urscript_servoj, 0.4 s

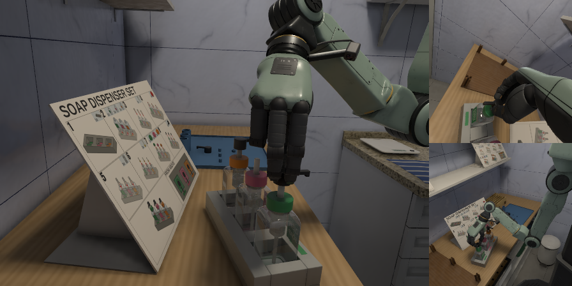R joints -34 6 122 34 -103 -45, 358 341 187, 1 5 -100, -8 100 5, 14, tips 21 40 148, 31 73 150, 9 73 150, -13 52 68. Torso joints 715. Base. Camera 295 766 341, 36 -89 -28, -92 -39 4
servoj([-0.6002, 0.0999, 2.1368, 0.5992, -1.7900, -0.7831])
rq_move(224)
set_thumb([0.021, 0.040, 0.148])
set_index([0.031, 0.073, 0.150])
set_middle([0.009, 0.073, 0.150])
set_ring([-0.013, 0.052, 0.068])
set_torso([0.715])
set_base([0.000, 0.000, 0.0000])

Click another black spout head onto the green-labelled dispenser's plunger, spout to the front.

servoj([-0.6035, 0.0795, 2.0904, 0.5889, -1.7396, -0.8163])
rq_move(254)
set_thumb([0.025, 0.075, 0.132])
set_index([0.028, 0.054, 0.143])
set_middle([0.007, 0.053, 0.141])
set_base([0.000, 0.000, 0.0003])
